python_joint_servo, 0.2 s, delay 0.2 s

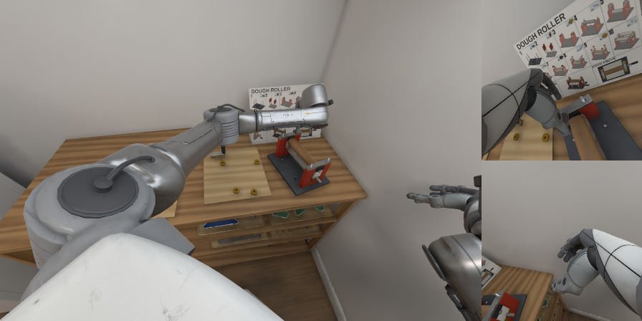R joints 27 35 -30 140 6 -101 111, 588 -187 307, 50 50 -70, 70 -71 -1, 50, tips 13 18 134, 25 84 135, 6 84 136, -11 84 132. L joints 64 33 -59 69 37 -96 106, 804 249 179, 1 -7 -100, -49 -87 6, 19, tips 16 -27 122, 17 -77 123, 7 -47 75, -11 -44 67. Torso joints 850. Base. Head 36 47. Camera 121 47 689, 55 40 -73, 59 -81 0
right.servo_j([0.468, 0.618, -0.526, 2.451, 0.106, -1.767, 1.937])
right.gripper.move(0.050)
right.move_thumb(0.013, 0.018, 0.134)
right.move_index(0.025, 0.084, 0.135)
right.move_middle(0.006, 0.084, 0.136)
right.move_ring(-0.011, 0.084, 0.132)
left.servo_j([1.124, 0.572, -1.035, 1.213, 0.650, -1.667, 1.843])
left.gripper.move(0.019)
left.move_thumb(0.016, -0.027, 0.122)
left.move_index(0.017, -0.077, 0.123)
left.move_middle(0.007, -0.047, 0.075)
left.move_ring(-0.011, -0.044, 0.067)
torso.move(0.850)
base.move(0.000, 0.000, 0.000)
head.move(0.630, 0.819)

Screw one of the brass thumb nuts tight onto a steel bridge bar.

right.move_index(0.025, 0.083, 0.136)
left.servo_j([1.144, 0.586, -1.032, 1.233, 0.670, -1.692, 1.839])
left.gripper.move(0.018)
left.move_index(0.017, -0.075, 0.123)
left.move_middle(0.007, -0.047, 0.080)
left.move_ring(-0.011, -0.044, 0.071)
head.move(0.628, 0.819)
